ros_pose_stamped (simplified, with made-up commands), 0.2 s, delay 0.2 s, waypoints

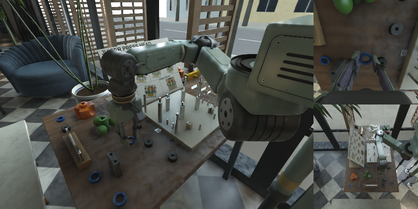R 504 144 52, 0 0 -100, 0 -100 0, 31. Base. Camera 162 317 422, 64 -55 -54, -66 -75 -1
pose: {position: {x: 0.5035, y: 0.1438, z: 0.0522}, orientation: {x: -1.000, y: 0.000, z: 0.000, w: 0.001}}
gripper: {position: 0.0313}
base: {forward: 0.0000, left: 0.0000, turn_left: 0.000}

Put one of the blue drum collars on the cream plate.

pose: {position: {x: 0.5598, y: 0.0765, z: 0.0898}, orientation: {x: -1.000, y: 0.000, z: 0.000, w: 0.000}}
gripper: {position: 0.0226}
base: {forward: -0.0006, left: -0.0003, turn_left: 0.000}
